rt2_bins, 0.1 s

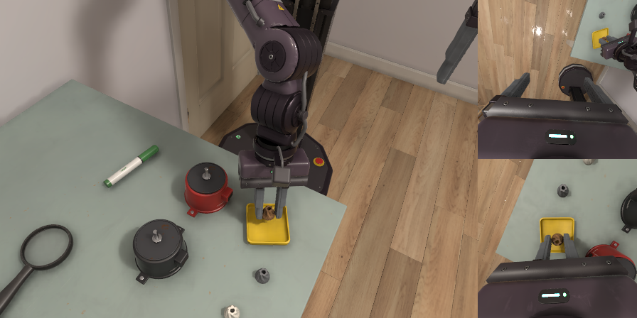R 605 102 849, 25 12 -96, 43 -90 0, 25. L 522 325 1148, 0 0 -100, 0 -100 0, 110. Camera 938 142 1384, -61 -19 -77, -35 93 5

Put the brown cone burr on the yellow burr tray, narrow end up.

0 128 128 126 128 128 128 217 128 128 128 128 128 128 0
